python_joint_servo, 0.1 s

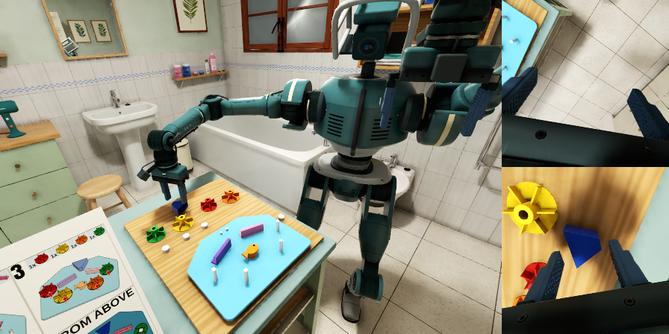R joints 76 81 -80 87 -91 86 2, 418 -517 67, 0 1 -100, 8 -100 -1, 56. L joints 144 26 -112 88 -43 98 -124, 402 109 383, 0 0 -100, 0 100 0, 110. Torso joints 334. Base. Camera 885 11 527, -78 -40 -48, -43 90 -5
right.servo_j([1.330, 1.409, -1.400, 1.522, -1.596, 1.499, 0.030])
right.gripper.move(0.056)
left.servo_j([2.511, 0.446, -1.950, 1.534, -0.752, 1.702, -2.163])
left.gripper.move(0.110)
torso.move(0.334)
base.move(0.000, 0.000, 0.000)

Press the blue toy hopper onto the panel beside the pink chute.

right.servo_j([1.308, 1.405, -1.409, 1.516, -1.598, 1.469, 0.020])
left.servo_j([2.510, 0.445, -1.950, 1.533, -0.752, 1.702, -2.163])
